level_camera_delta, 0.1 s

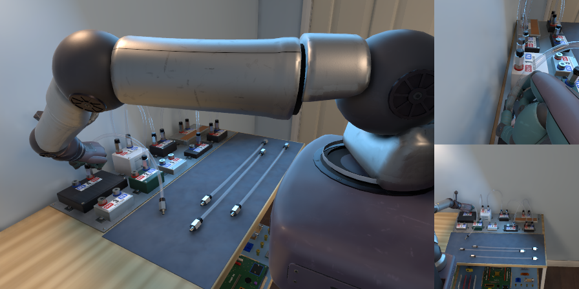R -415 375 715, -46 81 37, 63 0 78, 0, tips 19 36 103, 19 56 105, 6 45 63, -10 42 56, -22 41 51. Base. Camera 451, -1 40 91, 100 3 0

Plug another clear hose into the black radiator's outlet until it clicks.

R501500498499500500500t502522488i505476486m500499501r500501499l501499500 B500500500
